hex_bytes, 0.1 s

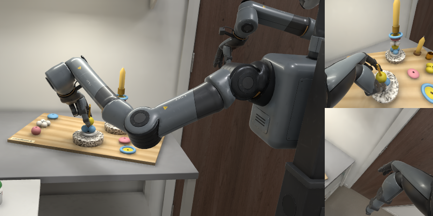R 272 291 1482, 0 100 0, -23 0 97, 96, tips 17 -13 122, 29 106 123, 6 107 125, -18 107 121. L -213 489 1277, 42 91 2, 19 -6 -98, 20, tips 17 -20 123, 25 -69 125, 6 -45 63, -14 -43 57. Base. Camera 1382, 3 31 95, 99 -11 0

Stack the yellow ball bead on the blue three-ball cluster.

8008008008008008000008008008008008008008008008008008008007EA8097CF80C8027E6B258008398008077B87FA8008008277FD80281F800800800
